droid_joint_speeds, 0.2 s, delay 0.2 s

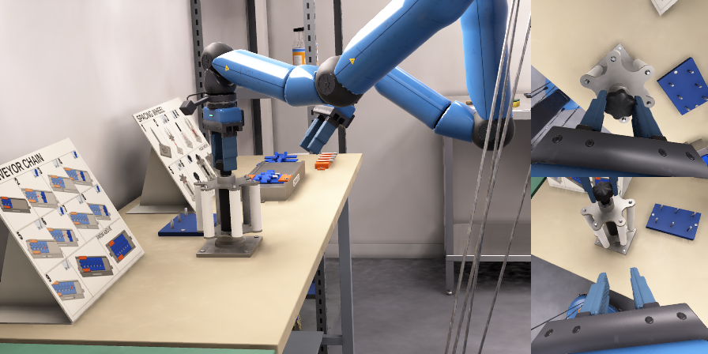R joints 14 -12 136 27 -93 143, 437 -198 208, 53 33 -78, 53 -85 0, 36. L joints -29 46 58 0 -104 -111, 609 -79 193, 0 0 -100, 64 -77 0, 42. Torso joints 796. Base. Camera 145 1692 517, 20 -96 -19, -98 -20 -5

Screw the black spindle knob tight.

[0.00, 0.00, 0.00, 0.00, 0.00, 0.00, 0.62, 0.00, 0.01, -0.01, 0.00, 0.01, -0.65, 0.68, 0.000, 0.000, 0.000, 0.00]
